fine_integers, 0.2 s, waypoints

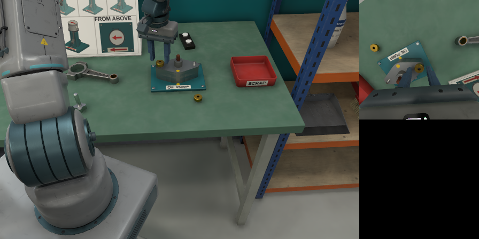R 564 54 87, 0 -1 -100, -8 100 -1, 38. Base. Camera -134 -303 625, 64 26 -73, 38 -92 0
56360,5414,8657,1274,-31378,99,3789,0,0,0

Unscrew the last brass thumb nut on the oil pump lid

56348,5427,7301,1198,-31375,104,3738,0,-1,1
